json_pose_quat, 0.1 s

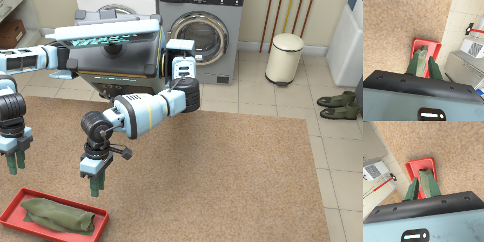R 637 -200 152, 34 -6 -94, -93 16 -34, 25. L 683 73 151, 33 -5 -94, 93 -15 34, 26. Base. Camera 1213 380 995, -71 -8 -70, -12 99 1
{"right": {"position": [0.637, -0.200, 0.152], "rotation": [0.112, -0.634, 0.753, -0.133], "gripper": 0.025}, "left": {"position": [0.683, 0.073, 0.151], "rotation": [0.131, 0.749, 0.640, 0.111], "gripper": 0.026}, "base": [0.000, 0.000, 0.000]}

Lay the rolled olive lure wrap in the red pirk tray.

{"done": true}
